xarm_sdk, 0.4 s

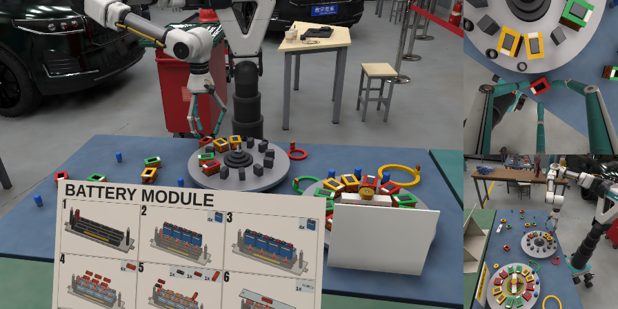R 390 -152 55, 0 0 -100, -2 -100 0, 56, tips 0 -35 199, 30 17 199, -29 17 200. Base. Camera 1459 -25 573, -87 -3 -49, -1 100 -4
arm.set_servo_cartesian([390.3, -151.8, 55.4, 179.9, -0.1, -1.0])
arm.set_gripper_position(271)
arm.move_thumb(0.0, -34.7, 199.4)
arm.move_index(29.8, 17.0, 199.2)
arm.move_middle(-29.4, 16.8, 199.6)
base.move(0.0, 0.0, 0.0)

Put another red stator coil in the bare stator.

arm.set_servo_cartesian([390.6, -151.7, 26.1, 180.2, -0.4, -0.5])
arm.set_gripper_position(214)
arm.move_thumb(0.0, -26.7, 199.4)
arm.move_index(22.8, 13.0, 199.2)
arm.move_middle(-22.4, 12.8, 199.6)
base.move(0.0, -0.1, 0.0)
